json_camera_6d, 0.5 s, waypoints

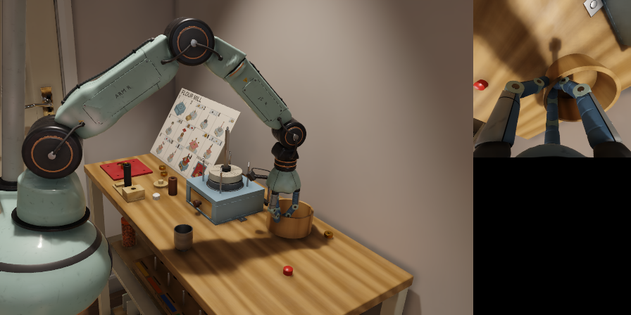R 122 166 1193, -5 93 36, 63 -25 74, 1, tips 0 -13 146, 5 4 146, -5 3 146. Base. Camera 641, 5 -93 -36
{"arm": {"position": [0.122, 0.166, 1.193], "rotation": [-0.777, -0.267, 0.570, 0.627, -0.252, 0.737], "gripper": 0.001, "thumb": [0.000, -0.013, 0.146], "index": [0.005, 0.004, 0.146], "middle": [-0.005, 0.003, 0.146]}, "base": [0.000, 0.000, 0.000]}

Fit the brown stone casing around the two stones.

{"arm": {"position": [0.128, 0.061, 1.153], "rotation": [-0.777, -0.266, 0.570, 0.627, -0.254, 0.737], "gripper": 0.023, "thumb": [0.000, 0.009, 0.132], "index": [-0.022, -0.012, 0.122], "middle": [0.021, -0.012, 0.123]}, "base": [0.000, 0.000, 0.000]}
